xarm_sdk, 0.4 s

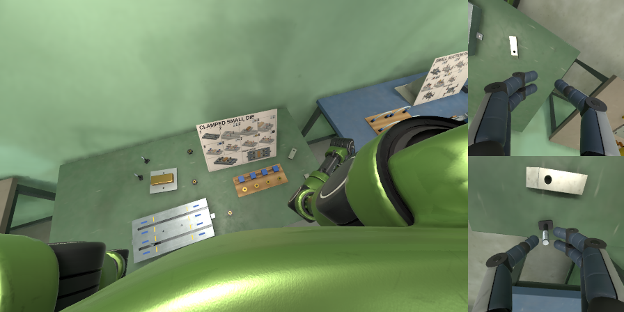R 255 -591 60, 0 0 -100, 96 26 0, 22, tips 0 -20 145, 12 19 146, -12 19 146. L 111 739 271, -1 0 -100, -46 89 0, 27, tips 0 22 146, 12 -21 147, -12 -21 147. Base. Camera 92 -15 939, 42 -11 -90, -25 -97 0
right.set_servo_cartesian([254.8, -590.6, 60.2, -179.9, -0.1, 105.3])
right.set_gripper_position(150)
right.move_thumb(0.0, -19.8, 145.1)
right.move_index(11.5, 19.5, 146.2)
right.move_middle(-11.5, 19.5, 146.2)
left.set_servo_cartesian([111.0, 739.2, 271.2, 179.9, -0.3, -152.8])
left.set_gripper_position(179)
left.move_thumb(0.0, 22.4, 145.8)
left.move_index(11.5, -21.3, 146.5)
left.move_middle(-11.5, -21.1, 146.5)
base.move(0.0, 0.0, 0.0)

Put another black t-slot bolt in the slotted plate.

right.set_servo_cartesian([254.7, -589.9, 38.2, -179.9, 0.1, 105.2])
right.set_gripper_position(145)
right.move_thumb(0.0, -20.6, 145.6)
right.move_index(11.5, 19.3, 146.8)
right.move_middle(-11.5, 19.3, 146.8)
left.set_servo_cartesian([110.9, 739.3, 271.2, 180.0, -0.2, -152.8])
left.set_gripper_position(178)
left.move_thumb(0.0, 22.8, 145.6)
left.move_index(11.5, -21.6, 146.6)
left.move_middle(-11.5, -21.4, 146.5)
